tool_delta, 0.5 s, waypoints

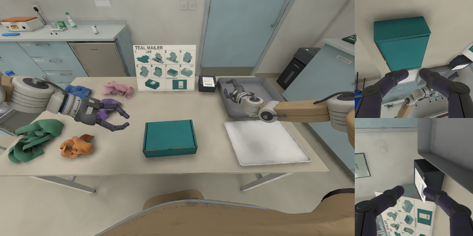R 300 431 606, -16 24 96, -6 97 -25, 29, tips 0 -23 146, 0 22 147. L -199 354 284, 64 73 25, -15 -21 97, 16, tips 0 16 146, 0 -16 147. Base. Head -10 50. Camera 560, 0 77 64, 100 0 0

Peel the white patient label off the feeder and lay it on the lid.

R500500500500500500499t500500500i500500500 L500500500500500500501i500500500 B504500567
